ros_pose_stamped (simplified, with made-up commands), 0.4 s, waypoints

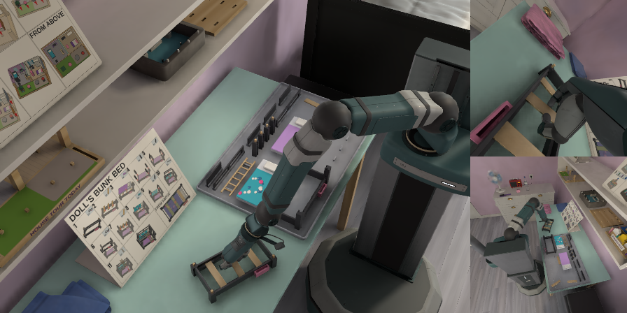R 531 -371 36, -9 -14 -99, 90 -43 -2, 9, tips 16 30 107, 18 63 108, 7 45 63. Base. Camera 1251 91 1508, -56 -35 -75, -52 85 -1
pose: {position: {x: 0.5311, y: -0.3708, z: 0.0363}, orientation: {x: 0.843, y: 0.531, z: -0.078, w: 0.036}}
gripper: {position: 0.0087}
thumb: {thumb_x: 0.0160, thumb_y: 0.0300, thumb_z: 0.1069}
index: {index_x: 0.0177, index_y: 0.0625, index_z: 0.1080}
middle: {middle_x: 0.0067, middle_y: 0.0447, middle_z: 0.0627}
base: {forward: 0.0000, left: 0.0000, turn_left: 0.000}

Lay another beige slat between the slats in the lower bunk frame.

pose: {position: {x: 0.5312, y: -0.3702, z: 0.0228}, orientation: {x: 0.842, y: 0.532, z: -0.076, w: 0.036}}
gripper: {position: 0.0000}
thumb: {thumb_x: 0.0170, thumb_y: 0.0340, thumb_z: 0.1049}
index: {index_x: 0.0189, index_y: 0.0555, index_z: 0.1047}
middle: {middle_x: 0.0067, middle_y: 0.0448, middle_z: 0.0626}
